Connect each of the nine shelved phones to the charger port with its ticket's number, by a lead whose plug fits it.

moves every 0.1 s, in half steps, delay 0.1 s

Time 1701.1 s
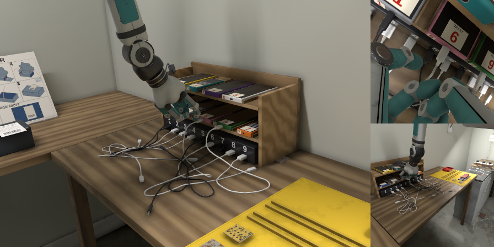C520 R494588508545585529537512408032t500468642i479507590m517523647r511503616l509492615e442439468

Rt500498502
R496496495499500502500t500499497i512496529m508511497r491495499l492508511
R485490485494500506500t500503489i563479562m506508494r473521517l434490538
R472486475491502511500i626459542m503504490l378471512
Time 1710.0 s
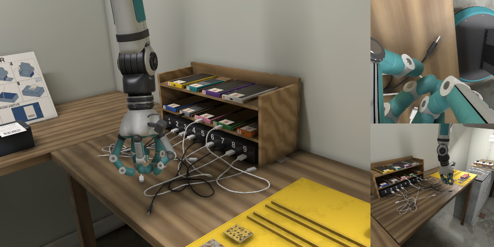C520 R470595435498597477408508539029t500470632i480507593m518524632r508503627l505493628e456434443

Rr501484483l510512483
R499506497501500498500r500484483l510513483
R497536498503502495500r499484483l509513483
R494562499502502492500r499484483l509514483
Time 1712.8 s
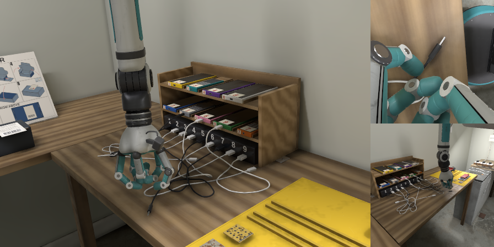C520 R470605435502598478409511540022t500470632i479507591m509510630r514501616l511490616e458442444

Rm492491490
Rr497488488
R499500497m496496496r499495495l503505495
R502508492
R508520486
R511530481500498500500m496496496l502505495
R510536478
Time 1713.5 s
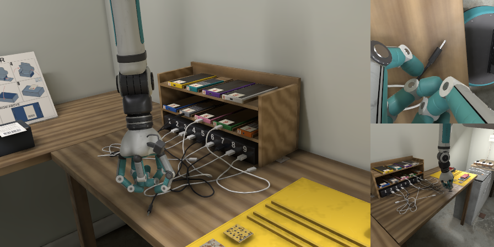C520 R471608434502598478409511539022t500470632i479507591m509511631r514501616l510490616e460447442

R505530482
R500522488
R498514495
R499508497
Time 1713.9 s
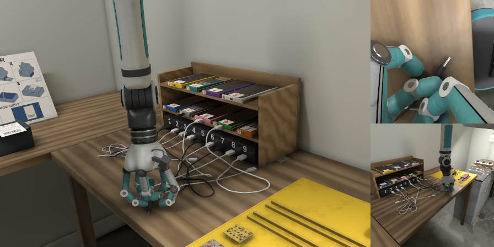C520 R472614430502597478408511539022t500470632i479507591m509510631r514501616l510490616e461452441

hold
hold
R498498499
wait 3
Rt500503504
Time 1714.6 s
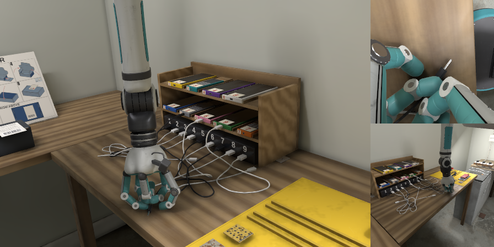C520 R472615430502597478408511539022t500470632i479507591m509510631r514501616l510490616e461453441

hold
Rt500503504
Rt500509497
Rt500510496
Rt500510496
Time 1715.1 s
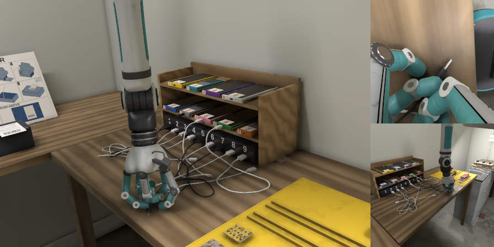C520 R472615430502597478409511539019t500475635i479507591m509510631r514501616l510490616e461452441

hold
Rt500503499
hold
hold
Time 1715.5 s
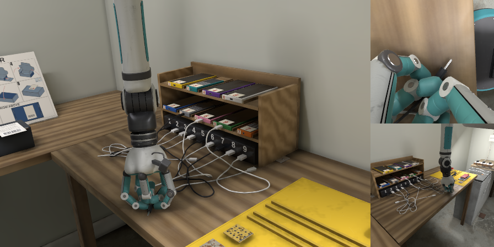C520 R472615430502597478408511539013t500484632i479507591m509510631r514501616l510490616e461453441

hold
R498500499
R498502499
hold
hold
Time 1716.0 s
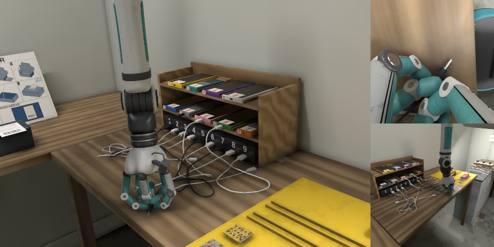C520 R472615431502597478408511539013t500484632i479507591m509510631r514501615l510490616e461453441

hold
R499490497
R499480497
R499474497
R497474498
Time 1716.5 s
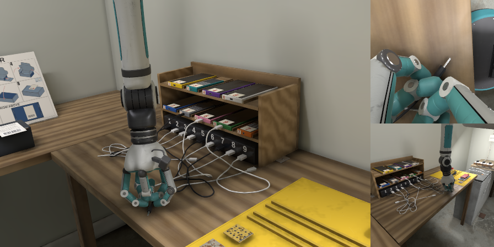C520 R472612430502597478408511539013t500484632i479507591m509510631r514501615l510490616e461449440

R497484498
hold
hold
hold
hold
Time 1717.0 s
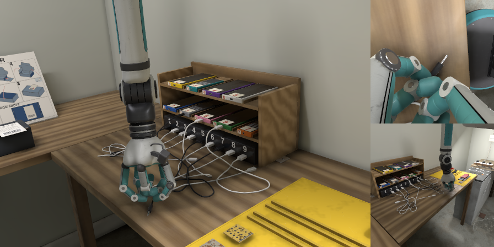C520 R472610430502597478408511539013t500484632i479507591m509510631r514501615l510490616e460448440

R498510499499500497500
R496520500498500495500
R496520500
R499514497
